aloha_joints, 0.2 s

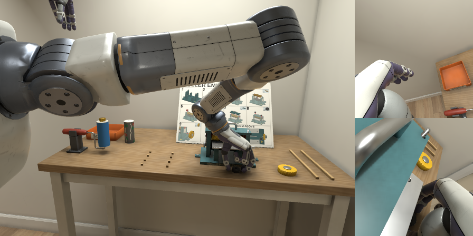R joints 37 103 -66 110 60 -83 125, 288 -639 15, -6 2 -100, -30 -95 0, 33, tips 15 23 124, 23 70 126, 6 71 125, -10 40 66, -21 39 60. L joints 125 -3 -70 65 -101 107 -114, 512 -97 476, 0 0 -100, -100 0 0, 96, tips 15 12 123, 21 -106 124, 4 -106 125, -13 -107 122, -28 -104 102. Torso joints 615. Base. Camera -299 -344 335, 96 -16 -24, -16 -99 1
[2.173, -0.049, -1.225, 1.132, -1.764, 1.865, -1.997, 1.00, 0.015, 0.012, 0.123, 0.021, -0.106, 0.124, 0.004, -0.106, 0.125, -0.013, -0.107, 0.122, -0.028, -0.104, 0.102, 0.651, 1.804, -1.150, 1.914, 1.042, -1.449, 2.183, 0.34, 0.015, 0.023, 0.124, 0.023, 0.070, 0.126, 0.006, 0.071, 0.125, -0.010, 0.040, 0.066, -0.021, 0.039, 0.060, 0.615, 0.000, 0.000, 0.000]

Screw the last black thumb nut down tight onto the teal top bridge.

[2.173, -0.050, -1.225, 1.131, -1.764, 1.865, -1.998, 1.00, 0.015, 0.012, 0.123, 0.021, -0.106, 0.124, 0.004, -0.106, 0.125, -0.013, -0.107, 0.122, -0.028, -0.104, 0.102, 0.651, 1.803, -1.151, 1.912, 1.044, -1.447, 2.181, 0.27, 0.015, 0.027, 0.124, 0.023, 0.065, 0.126, 0.007, 0.067, 0.125, -0.010, 0.040, 0.066, -0.021, 0.039, 0.059, 0.615, 0.000, 0.000, -0.001]
